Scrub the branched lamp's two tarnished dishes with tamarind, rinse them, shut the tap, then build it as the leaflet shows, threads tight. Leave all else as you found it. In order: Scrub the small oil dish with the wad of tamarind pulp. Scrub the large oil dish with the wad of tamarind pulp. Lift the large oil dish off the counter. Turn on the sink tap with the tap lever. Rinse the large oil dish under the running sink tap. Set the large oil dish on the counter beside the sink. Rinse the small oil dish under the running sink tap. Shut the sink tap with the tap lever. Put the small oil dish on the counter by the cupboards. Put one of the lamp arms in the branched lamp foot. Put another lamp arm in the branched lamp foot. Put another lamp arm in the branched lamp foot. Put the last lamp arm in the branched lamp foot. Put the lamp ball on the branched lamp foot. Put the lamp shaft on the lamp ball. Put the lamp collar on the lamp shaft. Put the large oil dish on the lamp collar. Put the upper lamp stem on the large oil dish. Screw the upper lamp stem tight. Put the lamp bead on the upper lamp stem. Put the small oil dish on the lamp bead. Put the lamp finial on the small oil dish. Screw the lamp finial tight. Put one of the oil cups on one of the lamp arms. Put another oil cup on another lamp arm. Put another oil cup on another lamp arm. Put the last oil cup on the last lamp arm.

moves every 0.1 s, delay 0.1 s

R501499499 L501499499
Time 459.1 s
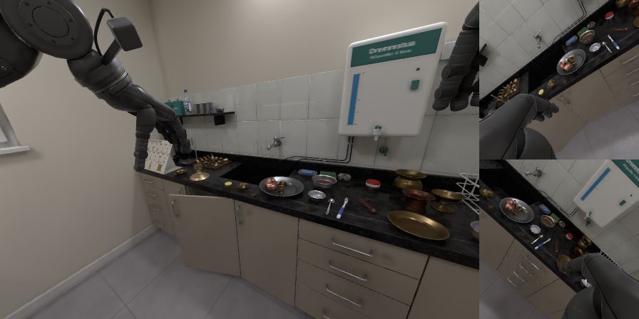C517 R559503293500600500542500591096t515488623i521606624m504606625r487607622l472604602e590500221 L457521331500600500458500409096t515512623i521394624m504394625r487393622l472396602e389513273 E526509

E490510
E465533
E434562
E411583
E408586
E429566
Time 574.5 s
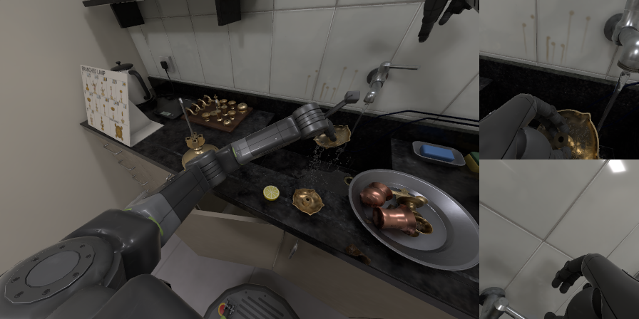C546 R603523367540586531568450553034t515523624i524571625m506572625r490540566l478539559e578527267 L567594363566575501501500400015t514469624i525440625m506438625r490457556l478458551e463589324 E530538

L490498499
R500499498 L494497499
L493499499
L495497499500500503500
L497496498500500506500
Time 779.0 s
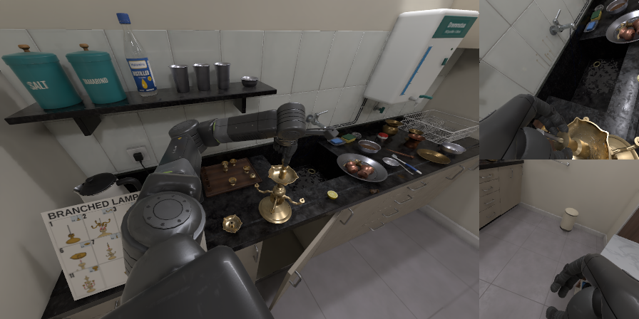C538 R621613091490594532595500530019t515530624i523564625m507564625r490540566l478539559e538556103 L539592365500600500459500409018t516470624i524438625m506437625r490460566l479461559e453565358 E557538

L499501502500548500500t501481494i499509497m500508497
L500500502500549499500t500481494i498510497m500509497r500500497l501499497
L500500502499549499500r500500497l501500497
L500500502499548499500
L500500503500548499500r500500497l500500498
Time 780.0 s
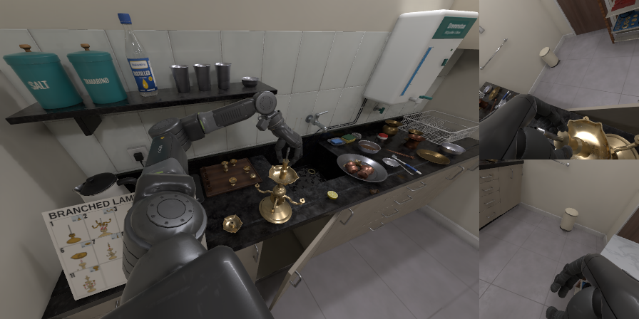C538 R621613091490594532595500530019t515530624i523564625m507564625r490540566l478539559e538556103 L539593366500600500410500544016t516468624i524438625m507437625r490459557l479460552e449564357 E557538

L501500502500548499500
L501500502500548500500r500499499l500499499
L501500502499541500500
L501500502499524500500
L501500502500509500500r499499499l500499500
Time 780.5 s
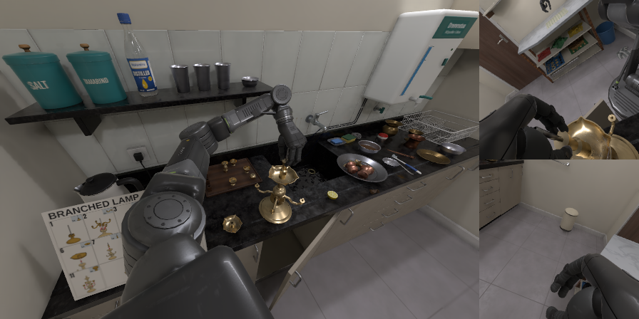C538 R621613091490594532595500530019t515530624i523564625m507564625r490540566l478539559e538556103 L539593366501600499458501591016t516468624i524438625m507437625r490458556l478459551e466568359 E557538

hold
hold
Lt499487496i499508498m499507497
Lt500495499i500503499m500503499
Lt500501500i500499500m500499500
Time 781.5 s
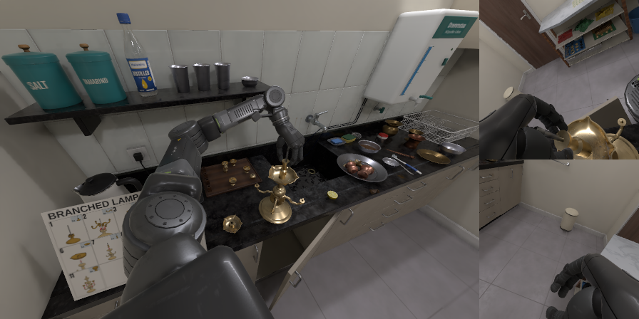C538 R621613091490594532595500530019t515530624i523564625m507564625r490540566l478539559e538556103 L539593366500600500420500560023t516472624i523434626m506433625r490457556l478458551e453566358 E557538

L501500501500452500500
L501500501500453500500t500501500i500499500r500501502l501502503
L501500500500453500500t499501500r500502506l500501503
L501500500499453499500r500501505l500501504
L501500500499452499500l500501502
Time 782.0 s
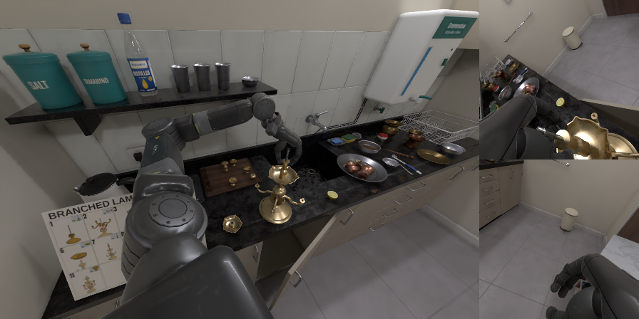C538 R621613091490594532595500530019t515530624i523564625m507564625r490540566l478539559e538556103 L539593366500600500401500485025t515473624i524433626m506433625r490459560l478459554e440562354 E557538

L501500501500452500500r500500502l501502504
L501500501500452500500r500500502e516501506
L502500502500452500500l501501503
L502499502500452500500r500500502
L501500501499451501500r500500502l500500502
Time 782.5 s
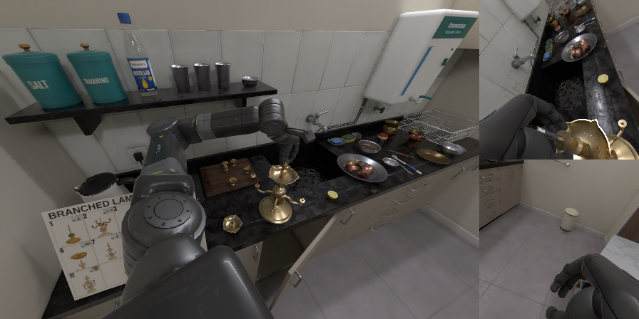C538 R621613091490594532595500530019t515530624i523564625m507564625r490540566l478539559e538556103 L539593366501600500442500419026t515473624i524433626m506433625r490459563l479462558e448563357 E557538

L501500501499453501500t500498500i500504500m500502500r500501503
L501500501500467501500t500495500i500507500m500505500
hold
L499500502500511501500t500496500m500505500
L499501502499532501500t501495499i499504499m500503499r500500499
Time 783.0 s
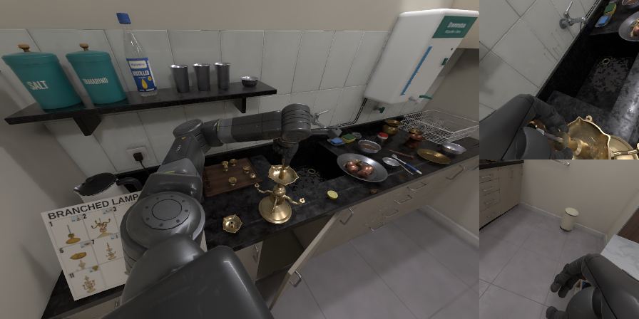C538 R621613091490594532595500530019t515530624i523564625m507564625r490540566l478539559e537556103 L539593365501600500478500402018t515471625i524438626m506436626r490460566l478461560e459566359 E557538

L498501502500545500500t501487496i499507497m500505497r500500497l501499498
L499501501500548500500t500482494i498509497m500506497l501499497
L499500502500549500500t499485495r500500497
L500500502500549500500t499485495i498510497m499507497r500500497l501499497
L500500502500548499500t499484495m499508497r500500497
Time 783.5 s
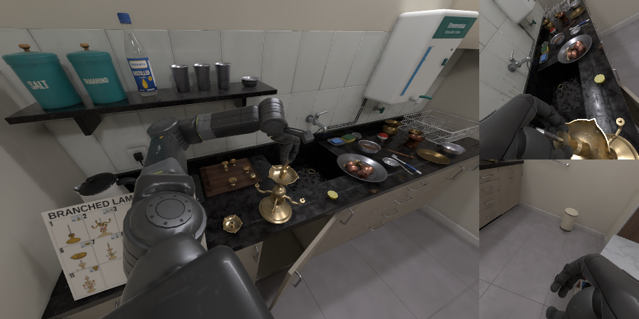C538 R621613091490594532595500530019t515530624i523564625m507564625r490540566l478539559e538556103 L539593365500600500416500445016t517468624i524438626m506437625r490460562l479460556e442562355 E557538

L500500503499548499500r500500497l500500498
L500500503499549499500r500499497l500500498
L500500503499549499500
L500500503500548499500t499485495m500507497r500499497l500499498e520505507
L501500503500548500500
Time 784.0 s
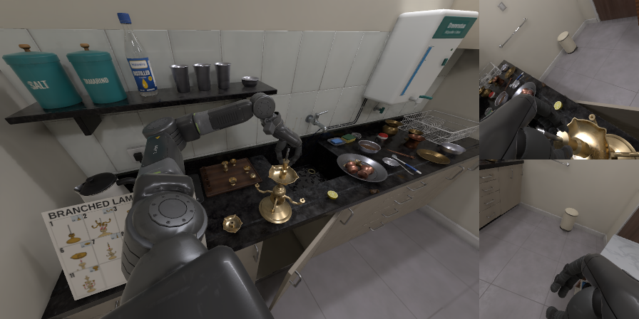C538 R621613091490594532595500530019t515530624i523564625m507564625r490540566l478539559e538556103 L539593365500600500402500522016t516468624i524438626m506437625r490459558l478460553e444563355 E557538

L501500503500548500500
L501500503500548499500t498486495m500506497r500499499l500499498
L501500503500548499500
L501500503499547500500t498489496i499507497m500505498
L502500502499534500500t499496499i500503499m500502499l500500501
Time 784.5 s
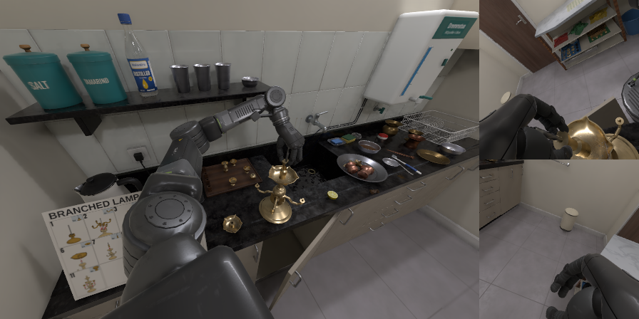C538 R621613091490594532595500530019t515530624i523564625m507564625r490540566l478539559e538556103 L539593366501600500447501585016t516468624i524438626m506437625r490458556l478458551e463568359 E557538

Lt500501500i500499500m500500501r500501501
L501499502500489500500t500501500m500499500
L500500502500468501500t499502500i499498500m500498500l500501501e469494498
L500500502500456501500t499502500i499498500m500497500
L500500501500453500500t500503500i499498500m500497500
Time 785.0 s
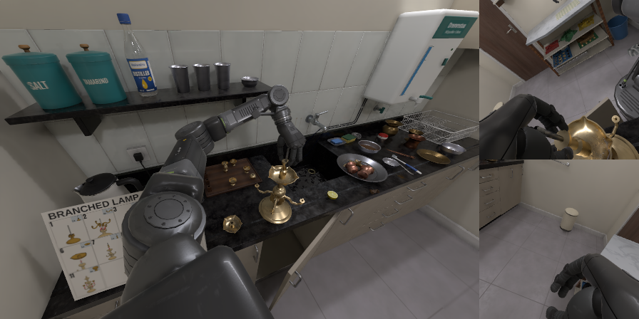C538 R621613091490594532595500530019t515530624i523564625m507564625r490540566l478539559e538556103 L539593366500600500431500573021t516471624i524435626m506435625r490459557l478459552e457566359 E557538

L500500501500452499500t500502500i500498500
L500500501499452499500t500501500m500500499
L501500500499452499500i500498500m500501500r500500501l501500501
L501500500499452500500r500500502l501501502
L501499500500452500500t499500500m500500501r500500504l501501504
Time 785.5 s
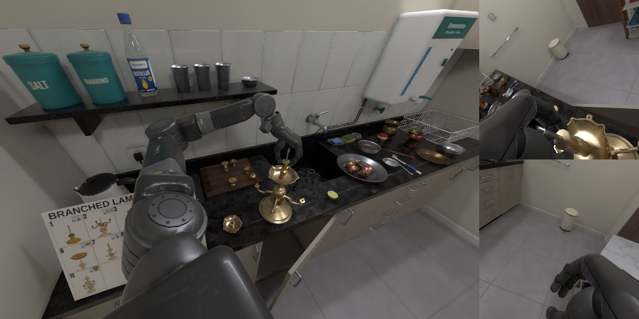C538 R621613091490594532595500530019t515530624i523564625m507564625r490540566l478539559e538556103 L539593366500600500400500501025t516473624i523432626m506434625r490459558l478460553e441562354 E557538

L501500501500452500500i500500499r500501503
L501500501500452500500r500500502l500501504
L501500501499452500500r500500502l501501503
L501500501499452500500r500500502l500500502e526505508
L502500501500452500500r500500502l500500502
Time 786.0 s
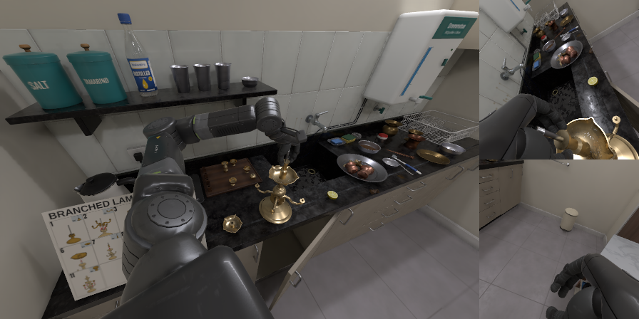C538 R621613091490594532595500530019t515530624i523564625m507564625r490540566l478539559e538556103 L539593365501600499430500429025t515473624i523432625m506433626r490459563l479461558e445563356 E557538

L502500501500452501500r500500502l500500501
L501501501500454501500t500499500i500501500m501503499r500500503e547510509
L500500502500467501500t500496500i500504500m501505499
L500500502m500505500
L499500502500511501500t500496500i500504500m500499500
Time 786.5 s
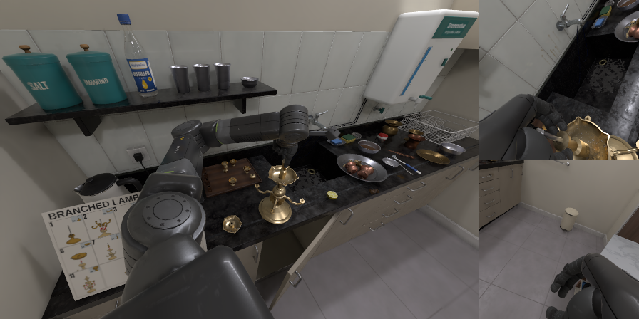C538 R621613091490594532595500530019t515530624i523564625m507564625r490540566l478539559e538556103 L539593365501600500483500401020t515471624i523435625m507436625r490460566l478461560e460566359 E557538

L499501501499532501500t500501500i500504500
L499501502499545500500t499500500i500499501m500501500
L499500502500548500500t500493498i500502499m500505499r500500499l501500499
L500500502500549500500t501485496i499506498m499509498r500500497l501500497
L501500501500548500500t502480494i499509497m499510496
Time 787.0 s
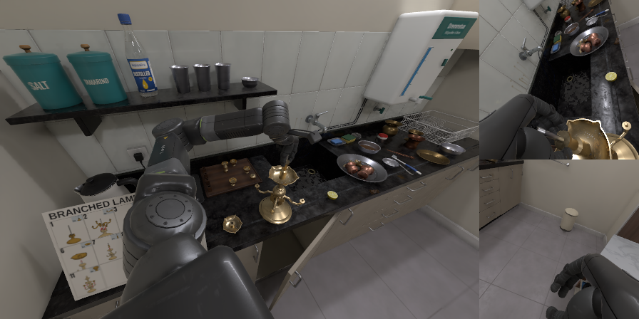C538 R621613091490594532595500530019t515530624i523564625m507564625r490540566l478539559e538556103 L539593365500600500426500433017t516469624i524436625m506437625r490460565l479461558e444563355 E557538

L501500501499548499500t501482494i499510497r500500497l501500497
L501500502499549499500t500482494m500509496r500500497l501500497
L501500502499548499500i498510497
L501500501500548499500r500500497l500500498
L501500501500548499500r500500497l500500498
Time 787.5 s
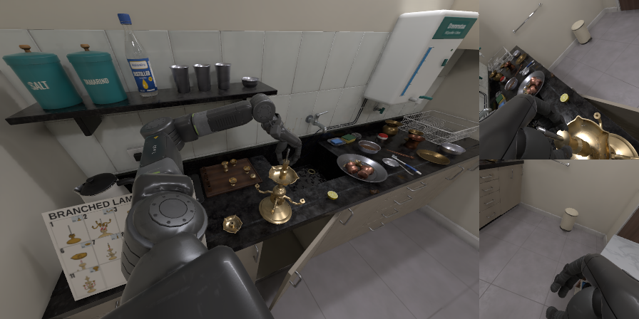C538 R621613091490594532595500530019t515530624i523564625m507564625r490540566l478539559e538556103 L539593366500600499400500506016t516468624i524437625m506438625r491460561l479461554e442563354 E557538

L501500501500548499500e528507509
L501500501500548499500r499499497l500499498
L501500501500548500500
L501500501500548500500
L501500501501546500500
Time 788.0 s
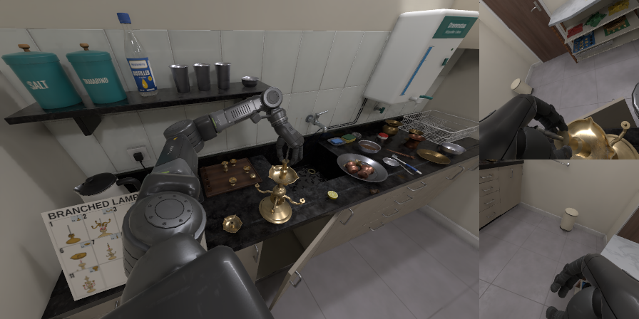C538 R621613091490594532595500530019t515530624i523564625m507564625r490540566l478539559e538556103 L539593366500600499435501576016t516468624i523437625m506438625r490459557l479460552e459566359 E557538

L501500501500532500500t499482494r500498499l500499499
L500500501500515500500
L500500501
hold
hold
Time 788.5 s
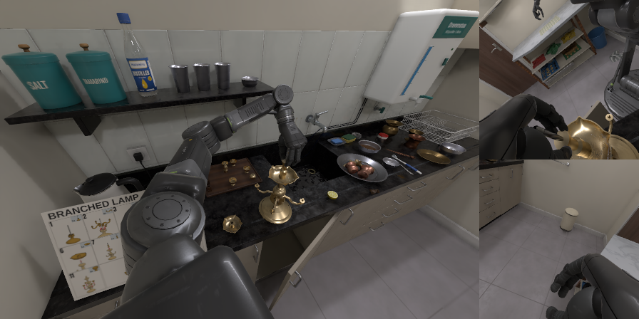C538 R621613091490594532595500530019t515530624i523564625m507564625r490540566l478539559e538556103 L539593366501600499459501591016t515468624i523437625m506438625r490457556l478459551e467568359 E557538

hold
hold
L500500501
hold
hold
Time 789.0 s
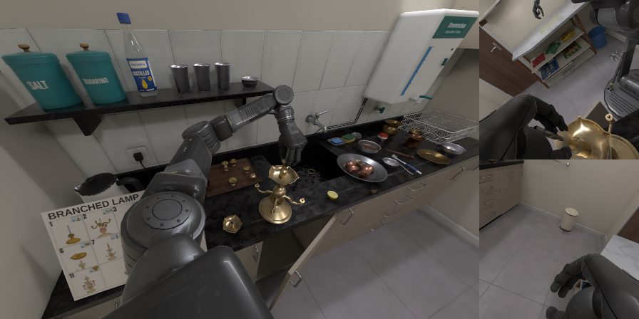C538 R621613091490594532595500530019t515530624i523564625m507564625r490540566l478539559e538556103 L539593366501600499459501591016t515468624i523437625m506438625r490457556l478459551e467568359 E557538

L500500502500501500500t500490497i499505498m500505498
L500500502500502500500t500499500i500501500m500501500
L500500501500494500500t500501500i500499500m500499500
L499500501500476501500t500502500i500499500m500499500
L499500502500461501500t500502500i500498500m500498500
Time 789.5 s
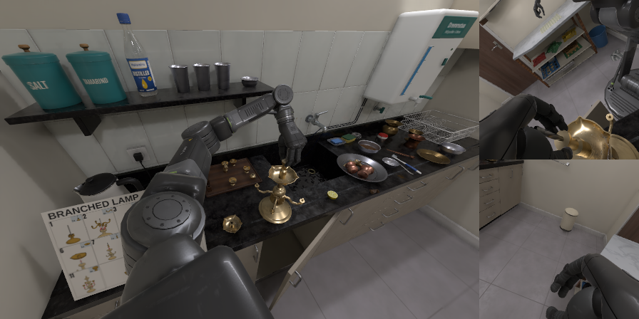C538 R621613091490594532595500530019t515530624i523564625m507564625r490540566l478539559e538556103 L538593366500600500449501586020t515471624i524435625m506436625r490457556l478459551e463567359 E557538

L499500502500453500500t500502500i500498500m500498500e454489494
L499500501500452499500i500498500
L500500501500452499500
L501500501499452500500m500500499
L501500501499451500500i500501500
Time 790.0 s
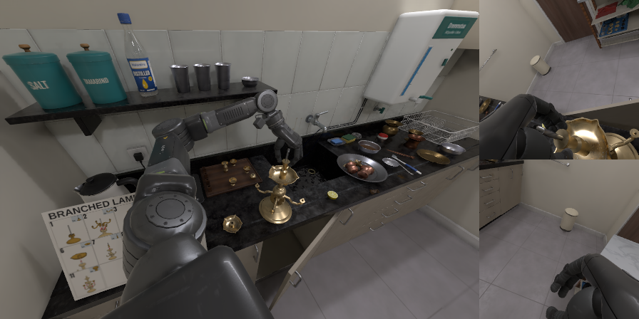C538 R621613091490594532595500530019t515530624i523564625m507564625r490540566l478539559e538556103 L538593366500600500403500525024t515472624i524433625m506434625r490457556l478459551e444563355 E557538

L501500500500452499500
L501500500500452499500m500499500r500500501l500500501
L501500501500452500500
L501499501500452500500r500501502l500501501
L502499501500452500500l500500502
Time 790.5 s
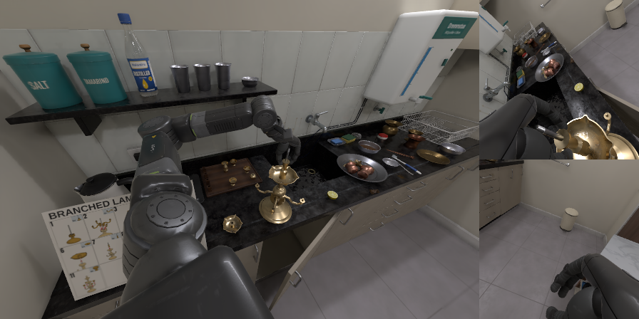C538 R621613091490594532595500530019t515530624i523564625m507564625r490540566l478539559e538556103 L538593366500600500415500448024t515473624i524434625m506433625r490458557l478459552e441561354 E557538

L502499501500452500500l500500501
L502500502499452500500r500500502l501500502
L501501501499452501500t500501500i500499500r500501505l500500503e545508510
L501501501500459501500t500496500i500505500m501504500r500501507l501502507
L501500501500475501500r500501506
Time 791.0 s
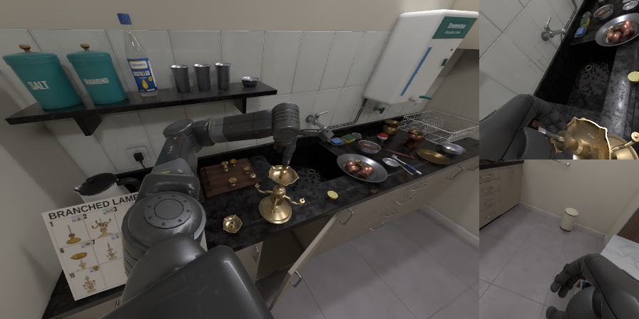C538 R621613091490594532595500530019t515530624i523564625m507564625r490540566l478539559e538556103 L539593365501600500476500403023t515472624i524434625m506434625r490459563l478460556e458566359 E557538

L500500501500498501500t500496500i500505500m500504500
L499500502500523501500t500498500i500501500m499500500
L498501502500540501500t501491497i499504498m500503498r500500498l500499498
L498501502500547500500t501483494i498508497m500507497r500500497l501500497
L499500502500548500500t501480493i498510497m500508497l501500497
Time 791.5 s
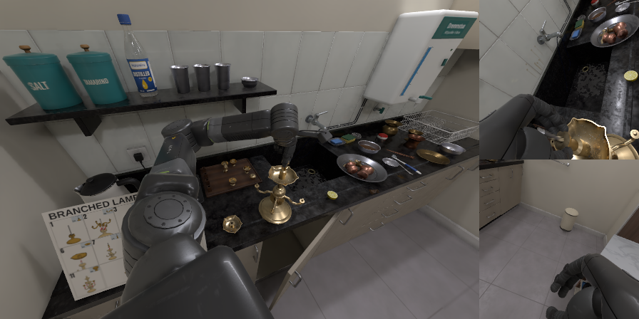C538 R621613091490594532595500530019t515530624i523564625m507564625r490540566l478539559e538556103 L539593365500600500444500417017t517469624i524437625m506437624r490460564l479461558e449564357 E557538

L500500503500548500500t500482494r500500497l501499497
L500500503499548499500i499512496r500500497l501500497
L500500503499549499500t499483494l500500498
L500500502499548499500r500500497l500500498
L500500502500548499500
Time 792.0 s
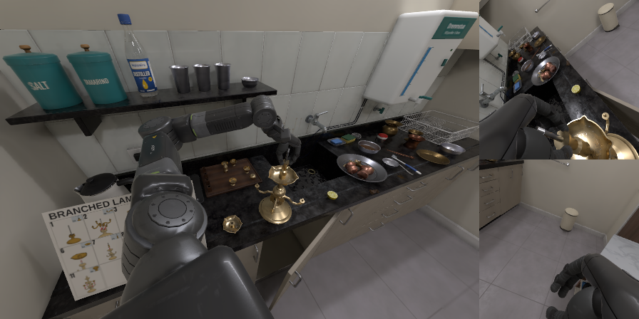C538 R621613091490594532595500530019t515530624i523564625m507564625r490540566l478539559e538556103 L539593366500600500402500482016t516468624i525438625m506437624r490460560l479461554e439561354 E557538

L500500502500548499500i498510497r500499497l500499498
L500500503500549499500
L500500502499549500500e533509510
L501500502499549500500r499499498l500499499
L501500502500548500500
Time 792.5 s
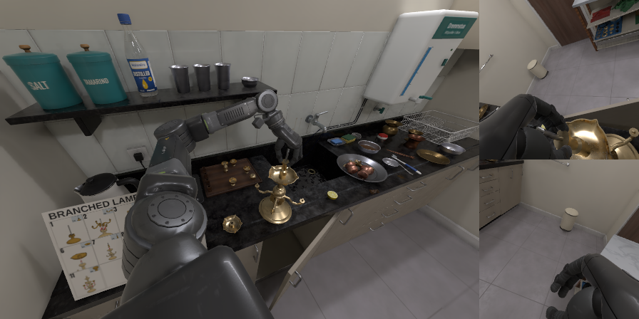C538 R621613091490594532595500530019t515530624i523564625m507564625r490540566l478539559e538556103 L538593366501600500419501559016t515468624i525438625m506437625r490459557l479460552e452565358 E557538

L501500502500548500500
L500500502500540500500t500491497i499506498m500505498
L500500502500524500500t500499500i500501500m500501500r500500501
L500500501500501500500t500501500i500499500m500499500
L500500501500477501500t500501500i500498500m500498500
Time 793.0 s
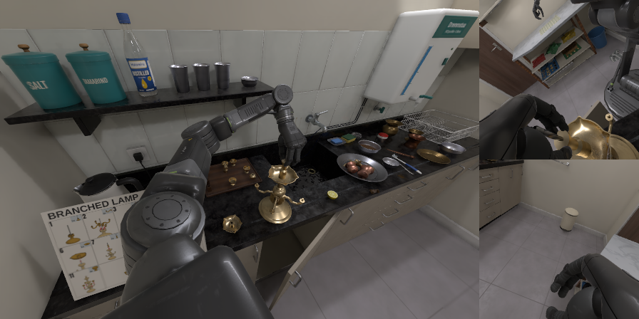C538 R621613091490594532595500530019t515530624i523564625m507564625r490540566l478539559e537556103 L538593366501600499458501591018t516470624i525437626m506436625r490458557l478459552e466567359 E557538

L499500502500460501500t500501500i500498500m500498500
L499500502500453500500t500501500i500498500m500498500e455490494
L500500501500452500500
L500500501500452500500i500499500
L501500500500452500500
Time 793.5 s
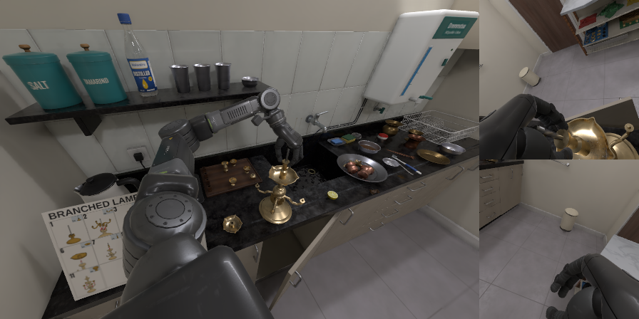C538 R621613091490594532595500530019t515530624i523564625m507564625r490540566l478539559e538556103 L538593366499600500408500540023t515471624i525434626m506433625r490458557l478459552e447564356 E557538

L501500501500452499500
L501500500500452499500m500501500
L501500500499452499500t500501500i499499500m500500501r500500502l500501503
L501500500499452500500m500499500r500500503l500501504
L501500501499452500500t500502500m500499500r500501503l500501503
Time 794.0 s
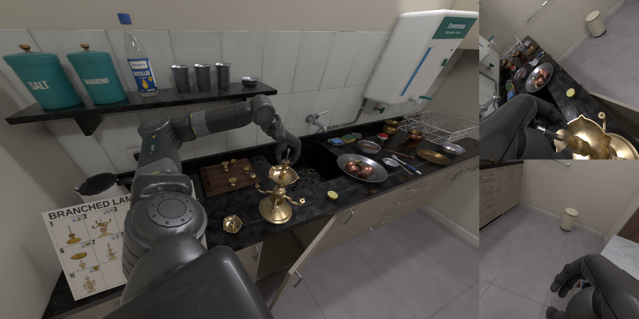C538 R621613091490594532595500530019t515530624i523564625m507564625r490540566l478539559e538556103 L538593366500600499408500462024t515472624i524433626m506433625r490459559l478460554e440561354 E557538

L502500501500452500500r500500502l501502503
L502499502500452500500r500500502l501501503e529507510
L502499502500451500500r500500502l501501503
L501500501500451501500r500500502
L501500501500460501500t500496500i500506499m500505500r500501504l500500502
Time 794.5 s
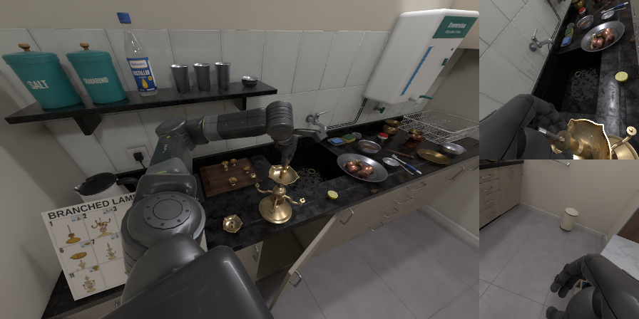C538 R621613091490594532595500530019t515530624i523564625m507564625r490540566l478539559e538556103 L539593366502600500463500407025t515473624i524432626m506433625r490459563l479462558e454564358 E557538

L501500501500475501500
L500500502500498501500i500506500m500505500
L499501502500522501500i499500500m500500499
L498501502499540501500t501491497i499503499m500503498r500500498l501499498
L499501501499547501500t501483495i498506498m500506497r500500497
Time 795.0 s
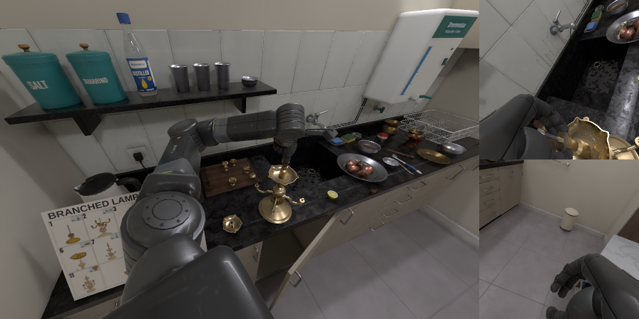C538 R621613091490594532595500530019t515530624i523564625m507564625r490540566l478539559e538556103 L538593366500600500459500409019t516471624i524437625m506437624r490460566l479461559e452564358 E557538

L500500502500549500500t501482494i499509497m500507497l501499497
L500500502500548499500t500483495i499511497m500508498r500500497
L500500502500549499500r500500497l500500498
L500500502499549499500l500500498
L500500502499549499500m499508497r500500497l500500498
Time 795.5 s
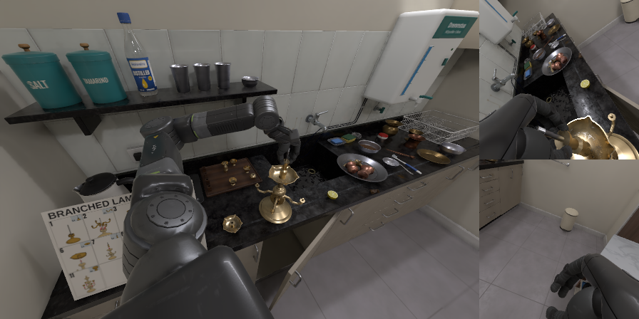C538 R621613091490594532595500530019t515530624i523564625m507564625r490540566l478539559e538556103 L538593366500600500406500467016t516468624i524437625m506438625r490460561l479460555e440561354 E557538

L500500502499548499500e507500503
L500500501500548499500i498511496r500499497l500499498
L500500501500548499500
L500500501500549500500
L500500502500549500500t500484495r500499498l500499498
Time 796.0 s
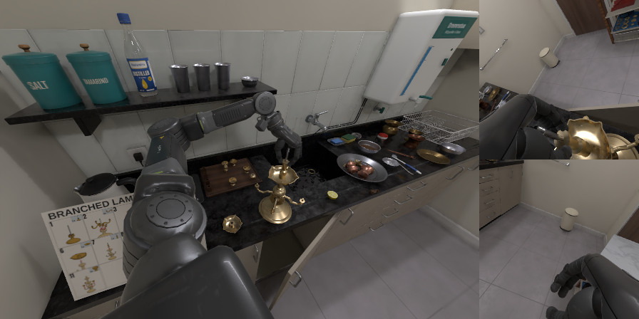C538 R621613091490594532595500530019t515530624i523564625m507564625r490540566l478539559e538556103 L538593366501600500411501545015t515468624i524437625m505438625r490459558l478459553e448564356 E557538

L500500502500548500500
L500500502500548500500
L500500501500540500500r500499499
L500500501500523500500e522499502
hold
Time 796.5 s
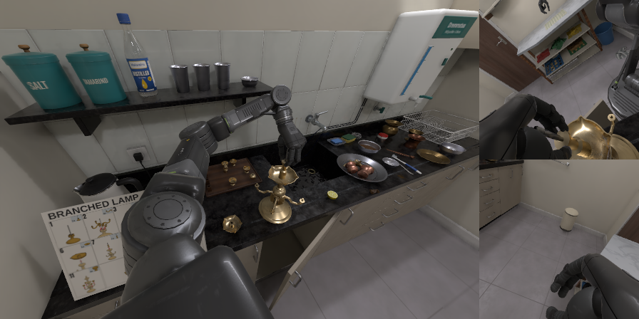C538 R621613091490594532595500530019t515530624i523564625m507564625r490540566l478539559e537556103 L538593366501600499459501591015t515468624i524437625m505438625r490458556l478458551e466567359 E557538

L499500502500501501500
hold
hold
Lt501487496i498508498m500506498
L499500502500500500500t500495499i499503499m500502499
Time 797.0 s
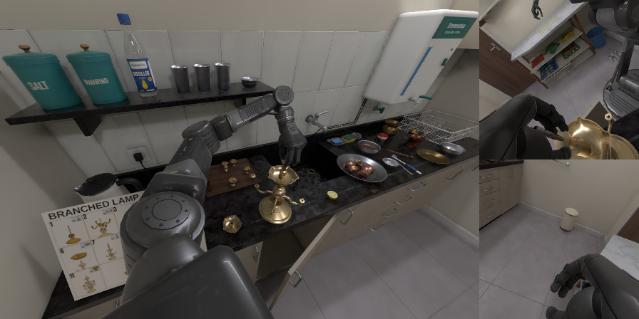C538 R621613091490594532595500530019t515530624i523564625m507564625r490540566l478539559e538556103 L539593366500600499460501592016t515468624i524437625m505438625r490458556l478458551e466567360 E557538

Lt500501500i500499500m500499500
L500500501500485500500t500501500m500499500
L500500501500468500500t500502500i500499500m500499500
L499500501500455500500t500502500i500498500m500498500
L499500501500452500500i500498500m500498500
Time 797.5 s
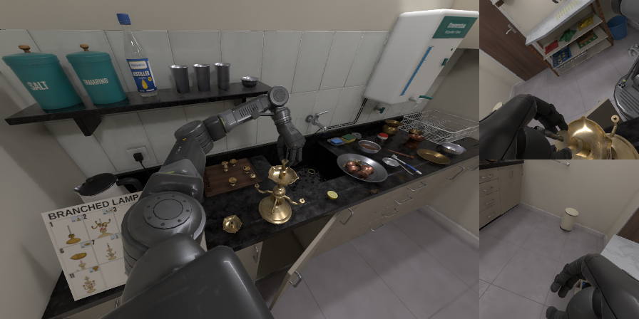C538 R621613091490594532595500530019t515530624i523564625m507564625r490540566l478539559e538556103 L538593366500600500431500573021t514471624i524435625m505435625r490458556l478458551e457566358 E557538

L500500501499451500500
L501500501499452499500
L501500501500452499500m500500499
L501500500500452500500
L501500500500452500500
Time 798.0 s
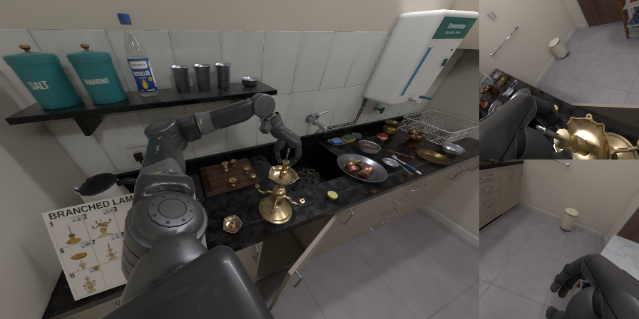C538 R621613091490594532595500530019t515530624i523564625m507564625r490540566l478539559e538556103 L538593366500600500400500500023t514472624i524433625m505434625r490458556l478458551e441562354 E557538

L502500500500453499500
L501500501500452499500t500501500r500501502l500501501
L502500501499452500500m501499501r500503503
L502500502499452500500t501501500r500501506l501502505e526505509
L502500501500452500500t501501500i499500500r500501504l501501504
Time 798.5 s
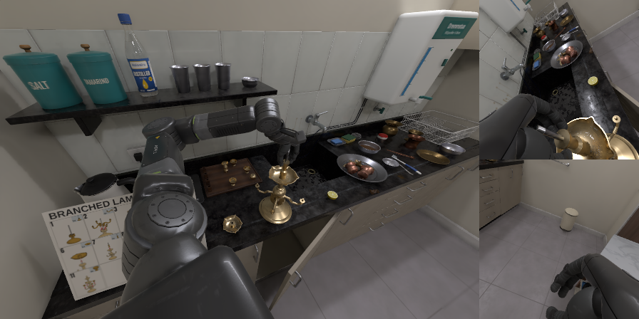C538 R621613091490594532595500530019t515530624i523564625m507564625r490540566l478539559e538556103 L539594366501600499430500429025t514473624i524433625m506433625r490460559l478460553e444563356 E557538

L501500501500451501500l501502504
L501500501500453501500t500499500i500503500m500503500r500500505l500500505
L501500501500467501500t500496500i500505500m500505500l500500504
Li500505500m500505500
L499501502499511501500t500496500i500504500m500505500
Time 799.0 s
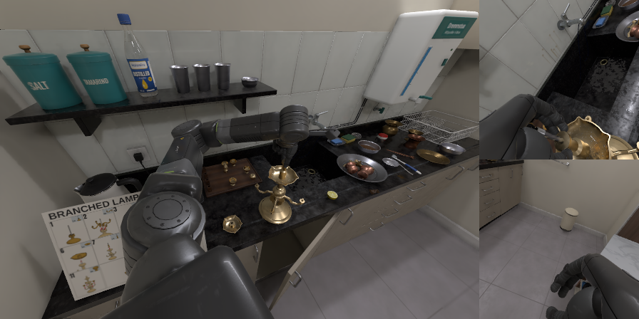C538 R621613091490594532595500530019t515530624i523564625m507564625r490540566l478539559e538556103 L539593365501600500484500401020t515471624i524437626m506436626r490460566l478461560e460566359 E557538

L499501502499532501500i500502499m500502499
L498501502500545500500t501490497i499505498m500505497r500500498l500500498
L499501501500548500500t501482494i498508497m500507496r500500497l501500497
L500500501500548500500t501481494i498510497m500507497
L501500502500549500500t500482494i498512496m500509497r500500497l501499497
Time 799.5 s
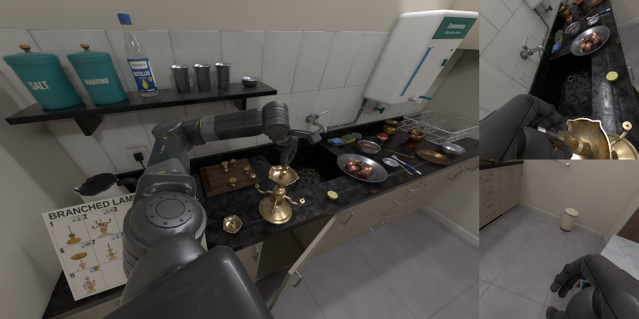C538 R621613091490594532595500530019t515530624i523564625m507564625r490540566l478539559e538556103 L539594365500600500427500432016t516469624i524437625m506438625r490460563l479461557e444563355 E557538

L500500502500549499500r500500497
L500500501499549499500l500500498
L500500501499548499500r500500497l500500498
L500500501499548499500
L500500501500549499500t500483494r500499497l500499498e519506507
